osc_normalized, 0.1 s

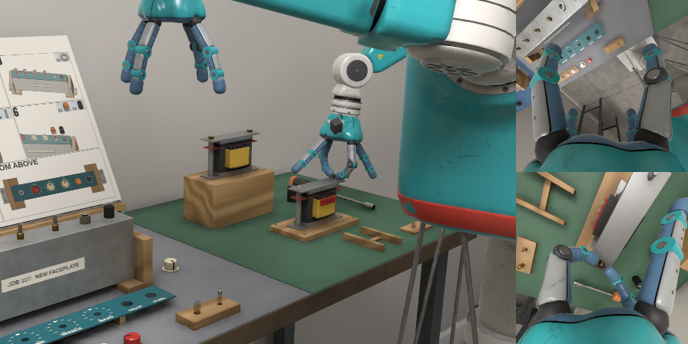R 424 -363 943, 4 17 -98, 85 -52 -5, 16, tips 0 -15 112, 95 0 110, 0 15 112, -96 0 109. L 436 174 1190, 0 0 -100, 0 -100 0, 126, tips 0 73 123, 73 0 123, 0 -73 123, -73 0 123. Base. Camera -132 969 1324, 47 -85 -25, -87 -49 3

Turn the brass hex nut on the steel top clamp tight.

[0.000, 0.000, 0.000, -0.015, -0.059, 0.343, 0.89, 0.000, 0.015, -0.003, 0.000, 0.000, 0.000, 0.000, -0.019, -0.003, 0.000, 0.000, 0.000, 0.000, 0.000, 0.000, 0.000, 0.000, 0.000, -1.00, 0.000, 0.000, 0.000, 0.000, 0.000, 0.000, 0.000, 0.000, 0.000, 0.000, 0.000, 0.000, 0.000, 0.000, 0.000]
